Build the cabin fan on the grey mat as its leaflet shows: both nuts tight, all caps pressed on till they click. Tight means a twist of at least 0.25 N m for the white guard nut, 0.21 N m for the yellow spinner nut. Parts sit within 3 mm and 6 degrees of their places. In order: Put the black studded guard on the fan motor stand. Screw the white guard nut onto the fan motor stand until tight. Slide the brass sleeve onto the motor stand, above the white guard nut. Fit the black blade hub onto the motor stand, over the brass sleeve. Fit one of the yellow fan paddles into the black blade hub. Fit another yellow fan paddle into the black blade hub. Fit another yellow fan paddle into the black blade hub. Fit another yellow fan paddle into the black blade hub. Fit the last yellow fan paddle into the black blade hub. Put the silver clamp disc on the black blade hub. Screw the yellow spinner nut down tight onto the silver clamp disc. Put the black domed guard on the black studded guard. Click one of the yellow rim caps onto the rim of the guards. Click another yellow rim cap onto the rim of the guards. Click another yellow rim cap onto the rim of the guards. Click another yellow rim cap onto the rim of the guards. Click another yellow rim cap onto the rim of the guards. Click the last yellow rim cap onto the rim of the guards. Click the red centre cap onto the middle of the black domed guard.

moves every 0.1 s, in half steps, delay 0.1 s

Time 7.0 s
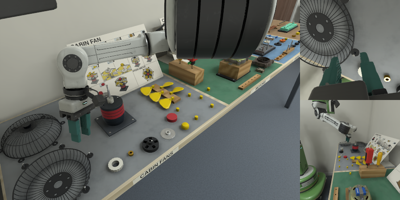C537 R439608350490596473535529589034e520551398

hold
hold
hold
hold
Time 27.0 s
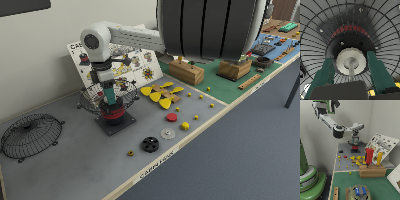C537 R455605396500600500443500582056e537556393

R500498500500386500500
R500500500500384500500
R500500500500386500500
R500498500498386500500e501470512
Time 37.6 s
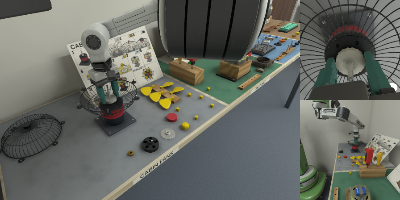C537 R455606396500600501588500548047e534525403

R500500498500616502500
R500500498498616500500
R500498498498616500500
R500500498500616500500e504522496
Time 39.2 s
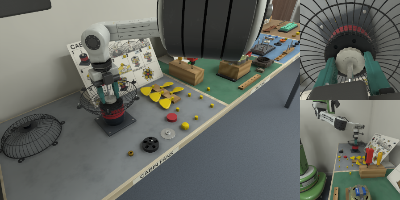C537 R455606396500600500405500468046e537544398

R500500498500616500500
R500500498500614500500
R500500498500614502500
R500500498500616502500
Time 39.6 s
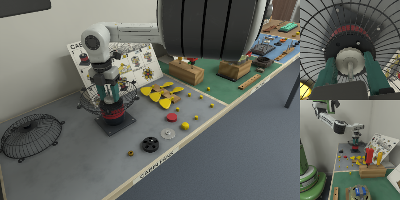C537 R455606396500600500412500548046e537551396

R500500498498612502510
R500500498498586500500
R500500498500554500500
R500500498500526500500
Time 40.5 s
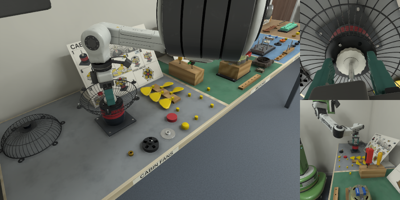C537 R455606396500600500469500595056e537558393

hold
R500498500500456500500
R500498500500412500500e503474512
R500498500500390500500
R500500500500390500500
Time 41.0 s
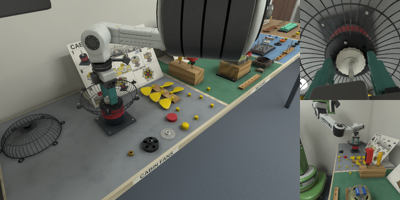C537 R455606396500600500427500568056e537553395

R500500500500390500500
R500500500500388500500
R500498498500388500500
R500498498500390500500e499472510
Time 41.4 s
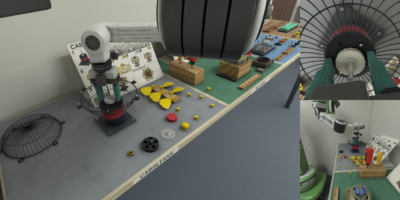C537 R455606396500600500400500495056e537545398

R500498500500390500500
R500500500498390500500
R500500500498388500500
R500498500500388502500
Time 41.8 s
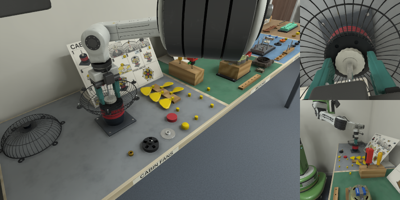C537 R455606396500600500434500425056e536539400

R500498500500390502500e499478506
R500498500500390500500
R500500500500390500500
R500498500500390500500
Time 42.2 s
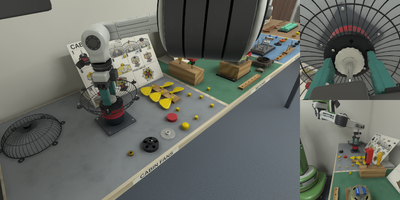C537 R455606396500600500508500400056e536533402

R500500498500388500500
R500500498500388500500e498482504
R500500500500390500500
R500498500500390500500
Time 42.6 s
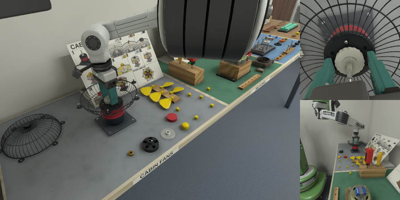C537 R455606396500600500578500437056e535529403

R500498500500390500500
R502500500500394500484e498488502
R500500500500418500500
R500500498500446500500
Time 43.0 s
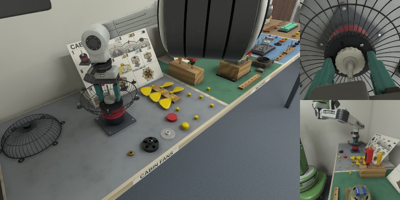C537 R455606396500600500600500504056e534526403

R500498498500474500500
hold
hold
hold
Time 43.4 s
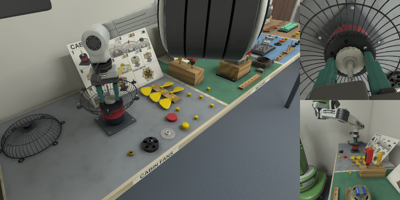C537 R455606396500600500599500515047e534525403

hold
R500498500500546500490
R500500500500592500500
R500500500500612500500e506520497
R500500500500612500500
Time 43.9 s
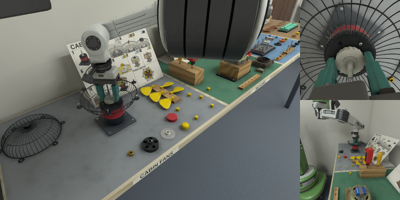C537 R455606396500600500593500464047e534527403

R500498500500612500500
R502498500500614500500
R502498500500614500500e511528493
R502498500500614500500
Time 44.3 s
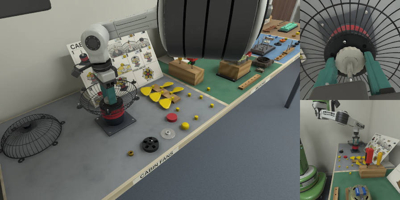C537 R454606396500600500538500407047e535532402

R502498498500614500500
R502498498500614500500
R502498498500614500500
R502498498500612500500
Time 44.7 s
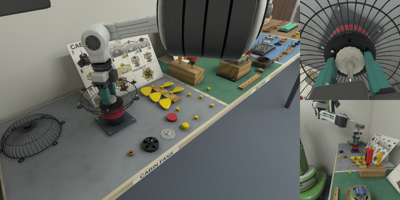C537 R454606396500600500458500409047e536537401

R502498496498612500500e505532490
R502498496498614500500
R502498496498614500500
R502498496498614500500
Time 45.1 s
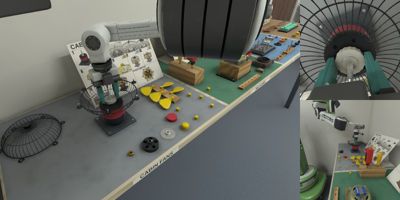C537 R455606396500600500405500469048e537543399

R500498498500614500500e501538486
R500500498500610500500
R500500498500586500500
R502500500500556498490
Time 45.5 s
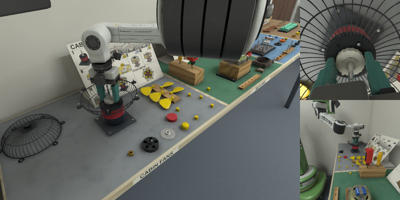C537 R455606396499600500408499540048e538550396

R502500500500528498490
R502500500500510500490
hold
hold
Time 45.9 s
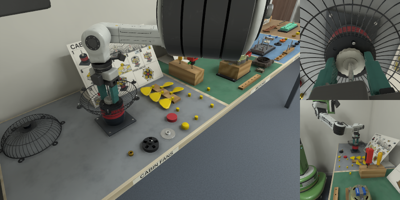C537 R455606396499600500414500551047e538551396

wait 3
R502500500500538498500
R502500500500578498500
R502500498500594500500
R502500498500594500490
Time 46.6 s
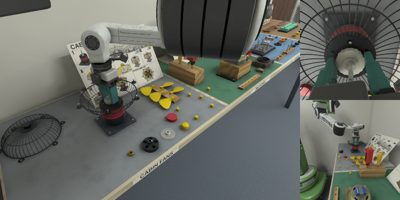C537 R455606396500600500436500577048e537555394

R502500498500576500490
R500500498500552498490
R502500498498526498490
R500500498498510500490
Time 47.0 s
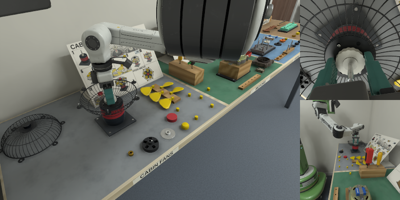C537 R455606396500600501478499598048e537558392

hold
hold
hold
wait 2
R500500498500502500510
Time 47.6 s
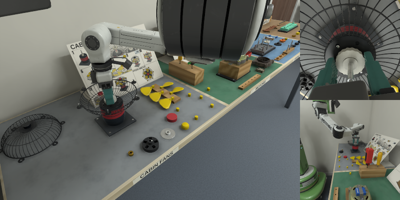C537 R455606396499600500480500598047e537558392

R500500498500502500509
hold
hold
R500498500500478500500
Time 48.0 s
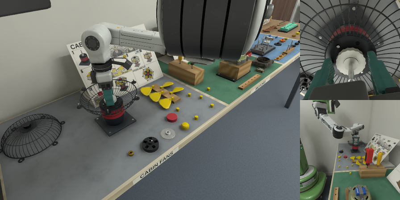C537 R455606396499600500481500598057e537559392

R500498500500442500500
R502498500500416500500
R500500500500406500500
R500500500500406500500
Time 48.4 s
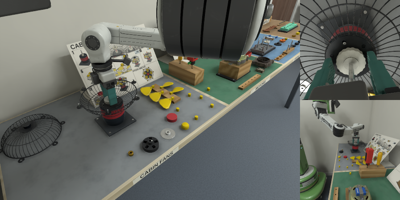C537 R455606396500600500434500575056e538553395

R500500500500406500500e501474512
R500498500500418500485
R500498500500438500500
R500500500500464500500
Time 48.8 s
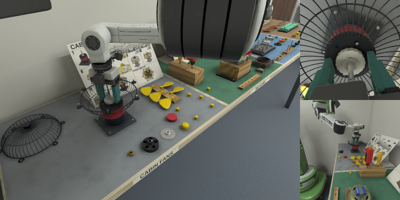C537 R455606396500600500404500527056e537548397

R500500500500484500500
hold
hold
hold
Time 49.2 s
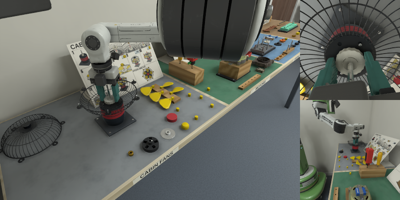C537 R455606396500600500402500520046e537547397

hold
R500498498500502500492
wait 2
R500498498500524500500
R500498498500546500500
R500498500500552500500
R502500502500544500500
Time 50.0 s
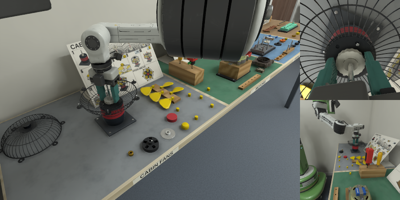C537 R455606396500600500409500542048e537549396

R502500500500526500500
hold
hold
R502500500500538500500
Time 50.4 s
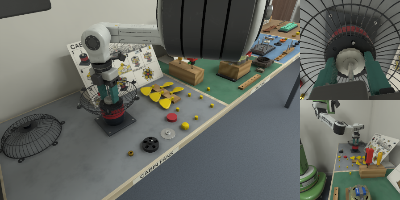C537 R455606396500600500415500552047e537550396

R502500500500576500500
R502500500500592500500e498536484
R502500498500592500490
R502500498500574500490
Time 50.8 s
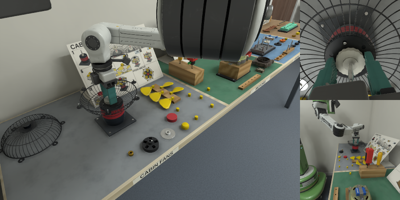C537 R455606396499600500458499591047e537556393

R502500498500550498490
R502500498498526498490
R500500498498510500490
hold
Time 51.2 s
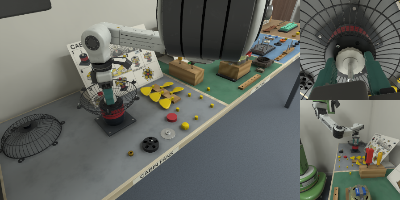C537 R455606396500600500479500598047e537558392

R500500498500502500500
hold
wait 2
R500500498500500500510
R500500498500500500509
